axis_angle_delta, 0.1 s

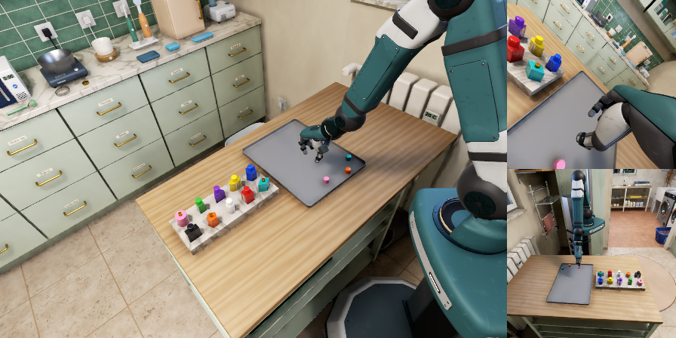R 343 -376 871, -2 -2 -100, 65 -76 0, 22, tips 15 21 124, 15 73 125, 7 43 74. Base. Camera 438 335 1550, 9 -69 -72, -100 -4 -9

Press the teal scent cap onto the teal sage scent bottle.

position: -6.1 -3.5 -0.9; rotation: -0.02 0.07 -1.00 8.3; gripper: 2.2; thumb: 0.0 0.0 0.0; index: 0.0 0.0 0.0; middle: 0.0 0.0 0.0
base: 0.0 0.0 0.0
